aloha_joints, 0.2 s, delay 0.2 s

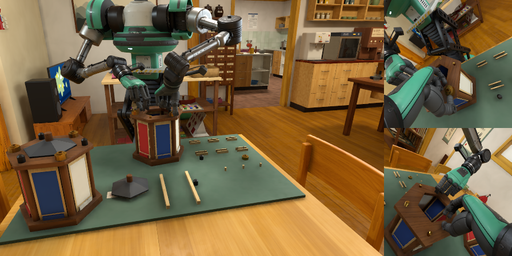R joints 30 22 -63 113 22 -54 18, 364 127 212, 15 22 -96, 55 79 26, 15, tips 15 32 124, 24 62 125, 6 62 125, -10 40 66, -21 39 60. L joints 74 54 -93 84 115 -88 -118, 390 250 197, 1 0 -100, 81 59 1, 20, tips 17 -23 106, 17 -71 108, 6 -44 74, -10 -40 66, -22 -39 60. Torso joints 371. Base. Camera 1254 513 468, -92 -20 -34, -21 98 0
[1.292, 0.941, -1.619, 1.468, 2.008, -1.539, -2.063, 0.21, 0.017, -0.023, 0.106, 0.017, -0.071, 0.108, 0.006, -0.044, 0.074, -0.010, -0.040, 0.066, -0.022, -0.039, 0.060, 0.526, 0.377, -1.108, 1.967, 0.392, -0.940, 0.306, 0.15, 0.015, 0.032, 0.124, 0.024, 0.062, 0.125, 0.006, 0.062, 0.125, -0.010, 0.040, 0.066, -0.021, 0.039, 0.060, 0.371, 0.000, 0.000, 0.000]

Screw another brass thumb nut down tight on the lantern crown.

[1.291, 0.936, -1.619, 1.470, 2.010, -1.547, -2.061, 0.12, 0.017, -0.026, 0.106, 0.018, -0.065, 0.108, 0.006, -0.044, 0.073, -0.010, -0.040, 0.065, -0.021, -0.039, 0.060, 0.515, 0.379, -1.115, 1.948, 0.382, -0.920, 0.303, 0.29, 0.014, 0.019, 0.126, 0.024, 0.062, 0.126, 0.006, 0.062, 0.125, -0.010, 0.041, 0.066, -0.021, 0.039, 0.060, 0.370, 0.000, 0.000, 0.000]
